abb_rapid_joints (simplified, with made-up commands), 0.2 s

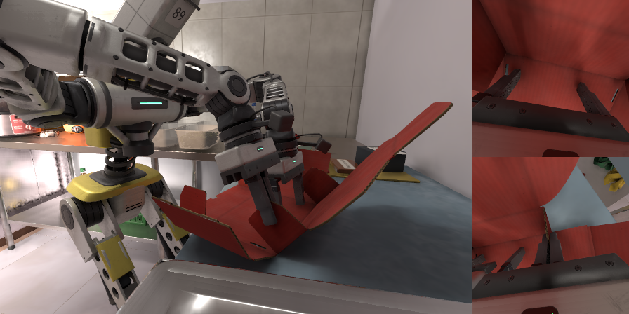R joints 111 28 -114 97 -97 65 72, 537 -108 69, 43 0 -90, -1 -100 0, 3. L joints 101 15 -109 83 -89 71 67, 520 38 17, 21 0 -98, -2 -100 0, 110. Torso joints 284. Base. Camera 677 -424 249, -53 81 -24, 83 55 1
T_ROB_R: MoveAbsJ [111.2,28.2,-114.3,97.2,-97.3,64.8,72.1], v10, fine, tool0;
T_ROB_R: g_MoveTo 2.8;
T_ROB_L: MoveAbsJ [100.7,15.3,-108.8,82.9,-89.0,70.5,66.8], v10, fine, tool0;
T_ROB_L: g_MoveTo 109.8;
Set_torso [284.2];
Set_base [0.0,0.0,0.0];

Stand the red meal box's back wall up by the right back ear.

T_ROB_R: MoveAbsJ [110.1,29.4,-116.0,103.0,-101.7,63.5,77.6], v200, fine, tool0;
T_ROB_R: g_MoveTo 4.6;
T_ROB_L: MoveAbsJ [99.8,15.0,-109.5,82.1,-89.3,70.0,67.3], v40, fine, tool0;
T_ROB_L: g_MoveTo 110.0;
Set_torso [283.1];
Set_base [0.0,0.1,0.0];
